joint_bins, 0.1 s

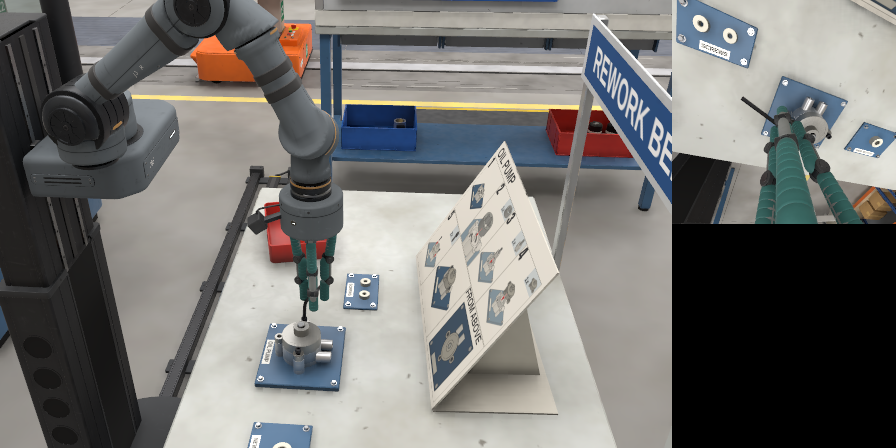R joints 70 -62 43 108 -11 33 -78, 476 -203 88, 0 -2 -100, 90 -44 1, 24. Torso joints 867. Camera 600 -1120 794, -8 85 -52, 100 9 -1

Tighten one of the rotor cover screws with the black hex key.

127 128 123 130 127 132 128 0 128
